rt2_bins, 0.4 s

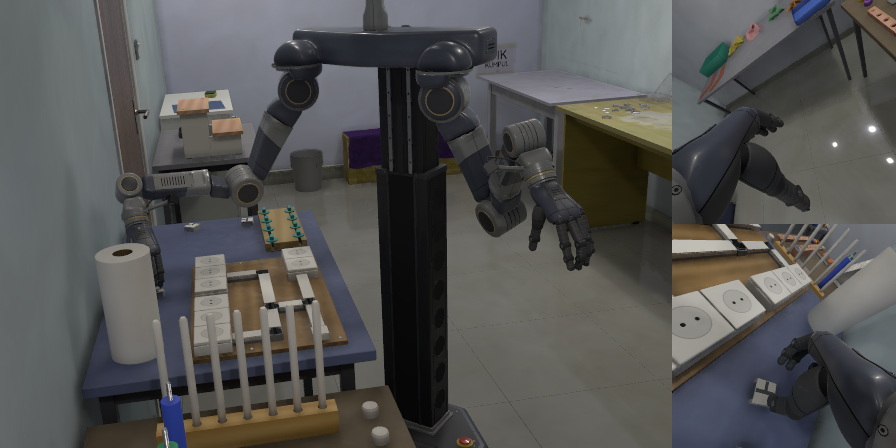R 474 -396 54, 0 0 -100, 50 86 0, 43, tips 15 18 124, 23 76 125, 6 76 125, -10 40 66, -21 39 60. L 267 538 216, 0 0 -100, -50 -87 0, 96, tips 15 12 123, 21 -106 124, 4 -106 125, -13 -107 122, -28 -104 102. Base. Camera 1607 1015 772, -76 -56 -33, -58 81 -6

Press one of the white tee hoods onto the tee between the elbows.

0 122 120 132 128 128 167 140 128 128 128 128 128 128 128 128 128 128 128 128 128 128 128 128 128 128 128 128 128 0 128 128 128 128 128 128 128 128 128 128 128 128 128 128 128 128 128 128
